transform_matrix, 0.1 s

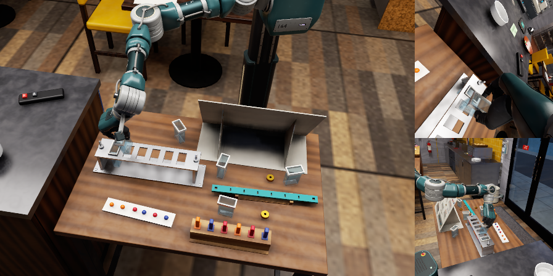R 384 -633 183, -18 23 -96, -31 -93 -17, 17, tips 15 24 124, 15 67 125, 7 45 63, -10 43 56, -22 42 51. Base. Camera 1212 -525 1099, -64 14 -75, 18 98 4
matrix: 0.932 -0.314 -0.182 0.384 -0.270 -0.935 0.230 -0.633 -0.242 -0.166 -0.956 0.183; gripper: 0.017; thumb: 0.015 0.024 0.124; index: 0.015 0.067 0.125; middle: 0.007 0.045 0.063; ring: -0.010 0.043 0.056; little: -0.022 0.042 0.051
base: 0.000 0.000 0.000

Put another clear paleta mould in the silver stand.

matrix: 0.936 -0.304 -0.174 0.383 -0.266 -0.940 0.214 -0.632 -0.229 -0.154 -0.961 0.177; gripper: 0.002; thumb: 0.015 0.036 0.121; index: 0.017 0.056 0.122; ring: -0.010 0.043 0.055; little: -0.021 0.042 0.051
